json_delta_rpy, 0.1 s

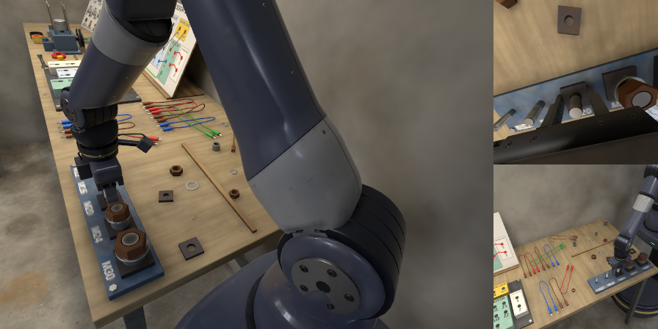R 498 123 30, 1 0 -100, -99 10 -1, 45. Base. Camera 14 225 483, 55 -59 -59, -65 -75 15

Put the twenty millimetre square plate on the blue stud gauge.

{"arm": {"position": {"x": 0.3, "y": -0.2, "z": -0.2}, "grip": 0.50}}
